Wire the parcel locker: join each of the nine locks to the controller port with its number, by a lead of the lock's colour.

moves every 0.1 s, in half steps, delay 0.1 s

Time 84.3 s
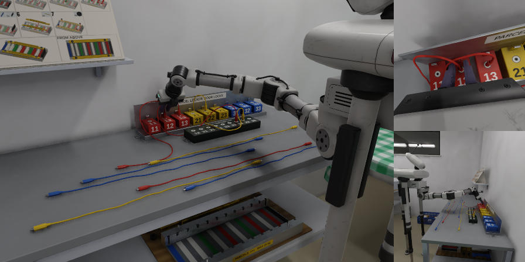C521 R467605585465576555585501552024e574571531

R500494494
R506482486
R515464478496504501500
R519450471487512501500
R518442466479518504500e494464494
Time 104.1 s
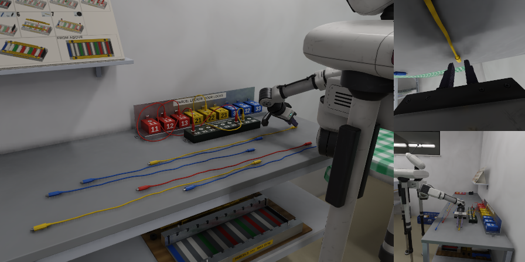C521 R615625592566564540448500586024e643552518

R506516503
hold
hold
R500500500500500500476
hold
hold
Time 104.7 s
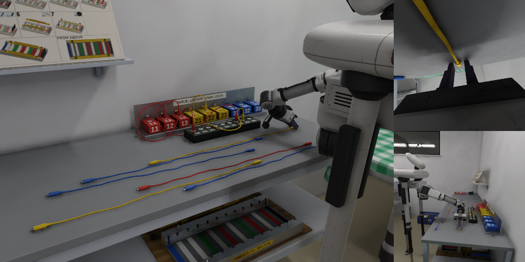C521 R616627593566564540448500586020e643553519

hold
hold
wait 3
R500486500503504503500
R500470500505508509500
R497448500507514516500e520496486
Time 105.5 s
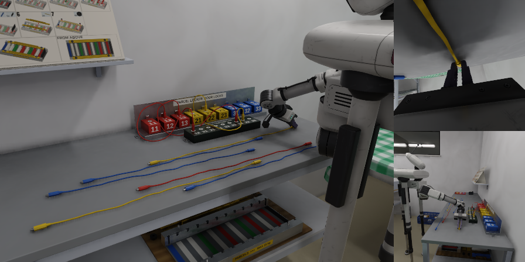C521 R616624593565565539450497587011e644552518

R496436501508518520500e524502485
R491428503511522523500
R484428504512524524500
R477428505512524527500
R474434508512524530500
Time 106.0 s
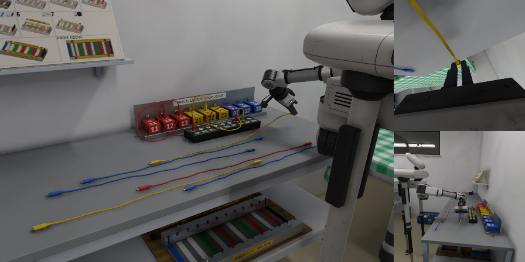C521 R612607593557575534469481593011e647551515

R470440509513526529500
R467444509512526527500
R462450512512526527500e484490507
R460458513513526529500e483492508
R453466514513524529500e480496511
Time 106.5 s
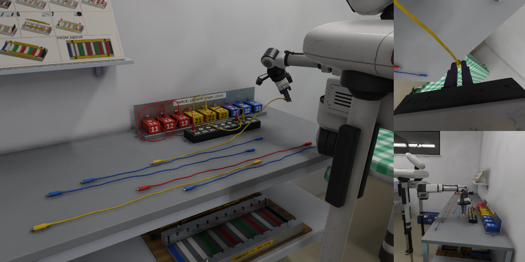C521 R604593596545584531498466594011e644548516

R447472514513524529500
R446476516512524527500
R443480516513526529500
R442486517513526529500
R439488517513524529500
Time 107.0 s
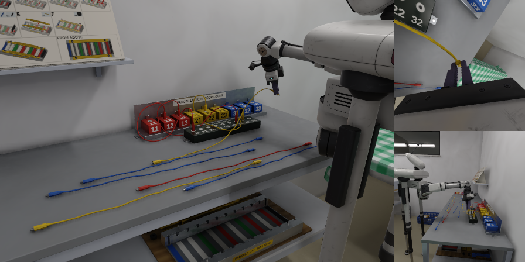C521 R590587599530590533527459587011e639550520

R437490518511524529500
R434490518512524530500e474508516
R436492520513526529500e474504514
R436494520513526529500
R433496520513524529500
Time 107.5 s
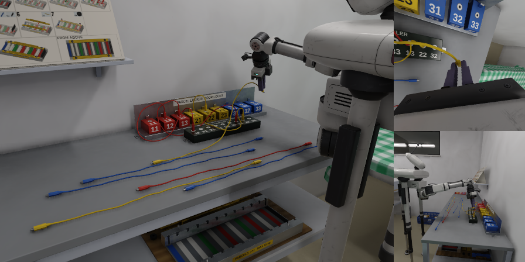C521 R574585604515591538555461574011e632552524

R432496521513524529500
R432496521513526529500
R433496520512526527500
R433496520512524527500e474510511
R432496521513524529500e471506511
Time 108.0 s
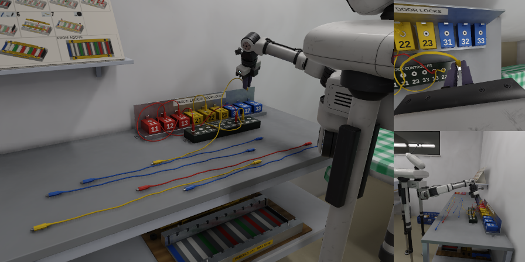C521 R557584609501589546578470555011e624556528

R434494521513526529500e473508509
R434496521513526529500e471512511
R434496521513524529500e470512512
R434500521513524529500e467512512
R433510522513524529500
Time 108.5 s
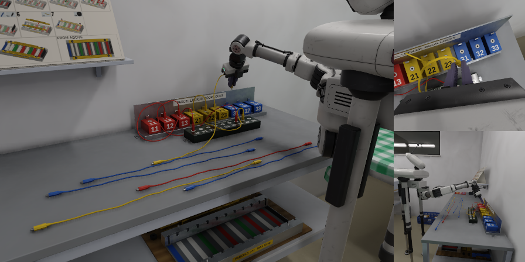C521 R540583614491582556593487533011e617558531

R437524524512524527500
R451550524509518521500
R470572520507510513500
R487580515e501540507
R494574511e500532506
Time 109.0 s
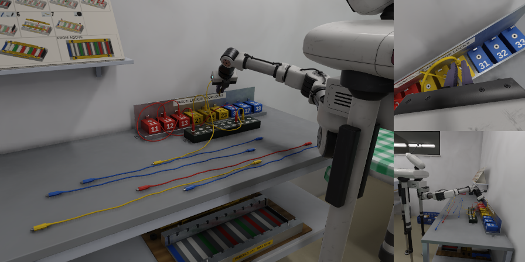C521 R530596620487576563598500520011e612568533

R498556504500500500500e503524503
R500542503
R500522500
hold
R501500499
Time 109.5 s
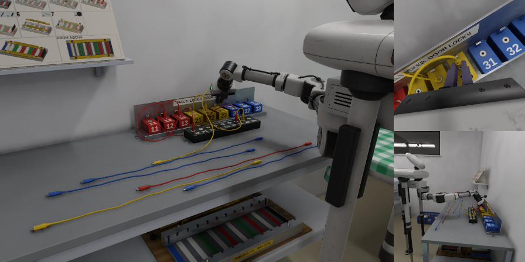C521 R529605621487576563598500520011e612572534

hold
hold
hold
R500508500
R500518500
R500522500
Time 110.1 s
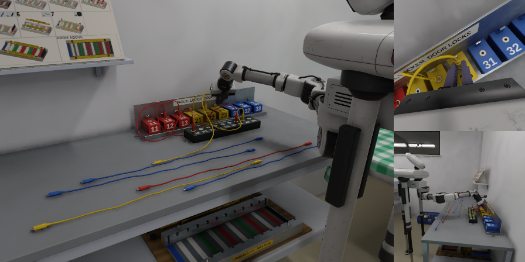C521 R529607621487576563598500520011e612573534

R499520501
R500518500
R500522500500502500500
R501524501
R501524501
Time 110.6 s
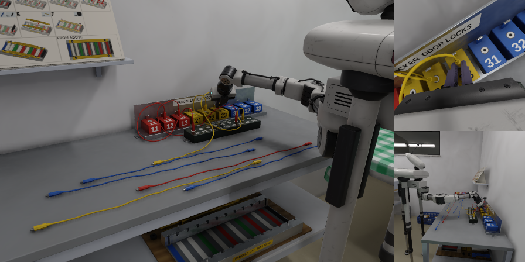C521 R529611620487576564598500519010e612575534

R501524501
R501522501
R501514501
R501508501e499492499
R501502501
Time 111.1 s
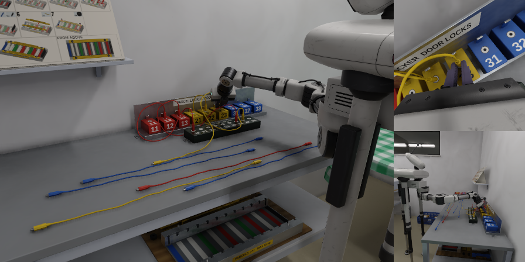C521 R529611620487575564598501520011e613575534

R501498501
R501496501
hold
hold
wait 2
R501496501501500501513
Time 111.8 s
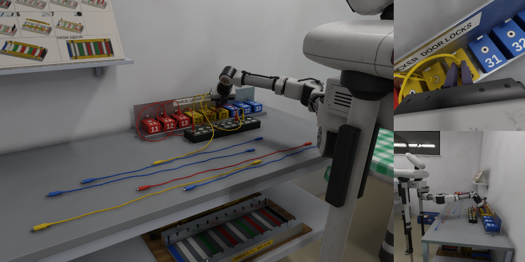C521 R529611621487577563598500520011e612574534

hold
hold
R501496501501500499500
hold
hold
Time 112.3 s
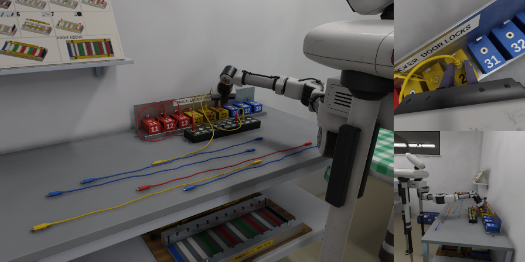C521 R529610621487576563598500520024e612574534

R500496494
R502484484
R506462475497502503500
R506442469491506505500
R508426462484512507500e499458496
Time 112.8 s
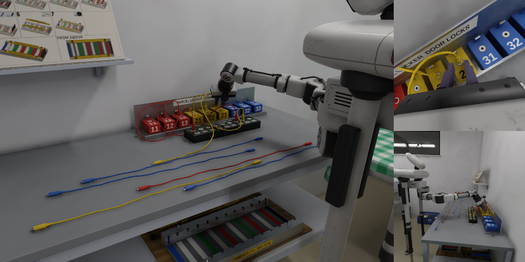C521 R530604616487577562598502518024e615571533

R507416452476518509500e492450494
R510422438471522511500e497452491
R513446418470522512500e516472490
R517476401470522512500e530486491
R518498389469522513500e541502491
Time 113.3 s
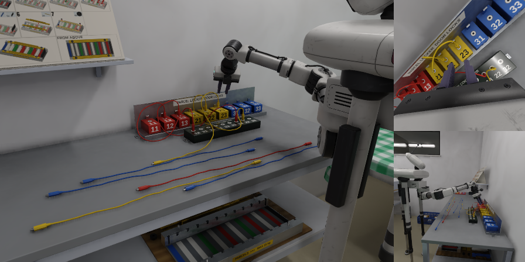C521 R533588599488588545599514499024e617562531

R520508382469522513500e547512491
R520512379469522513500e547518491
R516514380470522512500e544520491
R510516380469522513500e537522492
R501518383469522513500e528526495
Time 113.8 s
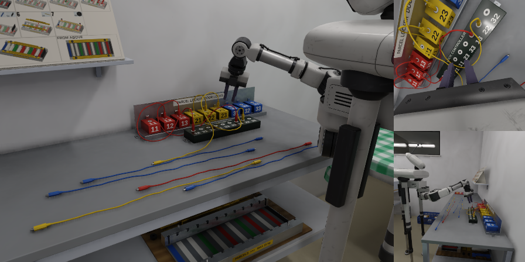C521 R538591569484596524595522476024e628566529

R493518388469522513500e520530498
R477522395466522513500e507530502
R464522402466522513500
R450524407469522513500
R437526414469522513500
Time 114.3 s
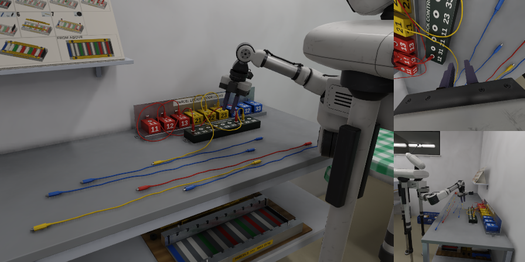C521 R532596543475597502585522452024e629573530

R424528420469522513500e461530515
R414528427469522513500e452530516
R405528433469522513500e443530516
R400530438470522515500
R398532442471522513500
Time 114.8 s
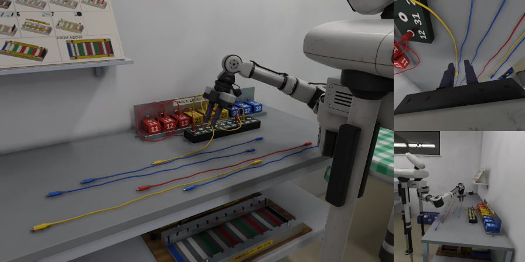C521 R510603525463591482571516432024e616581534

R398528442471522513500
R398528442471520513500e436536506
R399530444471520513500
R409532448476520512500
R423538457479518509500
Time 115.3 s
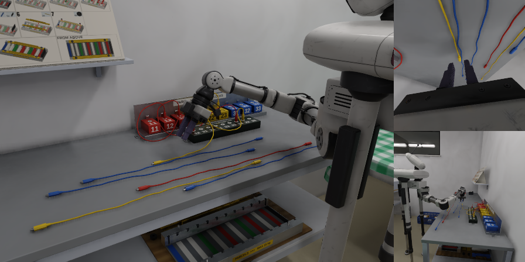C521 R485610511450581469557504418024e600591535

R448540472486512508500
R475538488
R494528497
R500514500500500500500
hold
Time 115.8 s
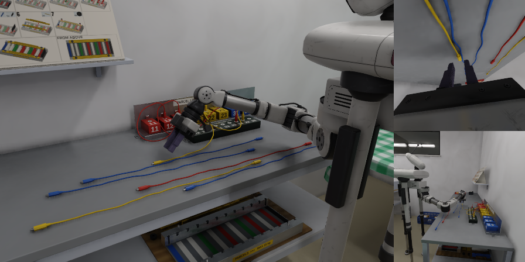C521 R478618507445577467552500415024e597598534

hold
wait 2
R499494501501496499500
R497488500503492497500
R494482500504486493500e476468504
R491480503506482492500
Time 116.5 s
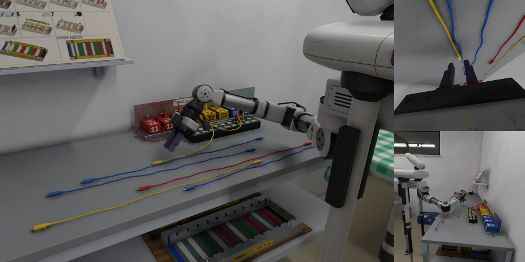C521 R477616507449579465556500417024e594596534

R491488503506480492500
R493504501504484493500
R496518501503490497500
R499524499501496499500
R500516500
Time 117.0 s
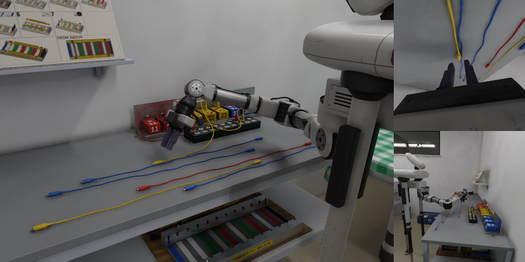C521 R476617507457582462566500424024e589593534

R500506500
hold
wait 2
R493506493
R483514485
R474522478
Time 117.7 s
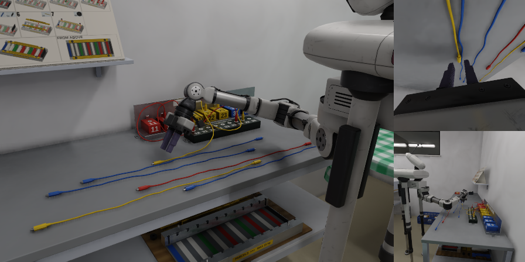C521 R475619506457582462566500424024e587594534

R471526478
R475526480
R482524487
R489522491e494508497
R493522493e499506499
